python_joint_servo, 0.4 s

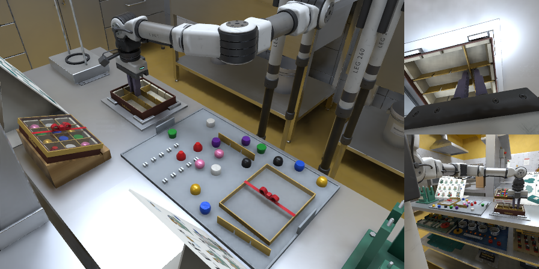R joints -3 91 95 89 89 85 98, 660 -374 37, 0 0 -100, -7 -100 0, 14. Torso joints 608. Camera 1209 397 604, -59 -50 -63, -66 75 1
arm.servo_j([-0.046, 1.587, 1.659, 1.551, 1.549, 1.483, 1.705])
arm.gripper.move(0.014)
torso.move(0.608)

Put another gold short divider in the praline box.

arm.servo_j([-0.087, 1.634, 1.618, 1.594, 1.504, 1.522, 1.662])
arm.gripper.move(0.024)
